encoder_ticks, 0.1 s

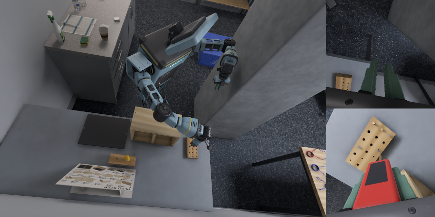R joints 102 20 -100 54 95 -81 31, 615 -193 965, -1 0 -100, 4 -100 0, 42. L joints 111 53 -87 117 -89 92 20, 435 233 1097, 15 0 -99, 70 71 10, 14. Torso joints 493. Base. Camera 583 -723 2058, -26 43 -87, 67 72 15
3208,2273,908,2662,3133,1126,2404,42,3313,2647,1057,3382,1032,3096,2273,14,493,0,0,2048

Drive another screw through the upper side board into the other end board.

3207,2272,908,2662,3134,1126,2404,32,3312,2647,1057,3381,1032,3095,2272,14,493,0,0,2048
